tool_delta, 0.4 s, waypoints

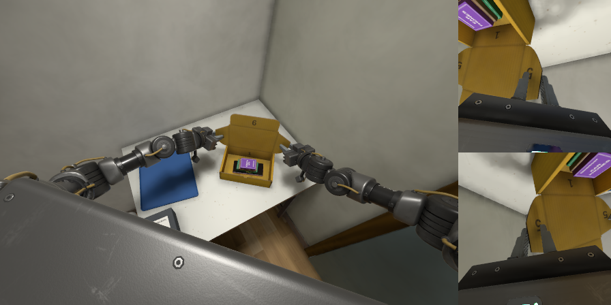R 242 669 484, -28 50 82, -95 1 -32, 24. L -51 669 543, 52 58 63, -77 0 64, 24. Base. Head 18 56. Camera 826, 0 83 56, 100 0 0

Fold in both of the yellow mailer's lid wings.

R507529488523500514476 L508471489478500484476 B500500500 E499500
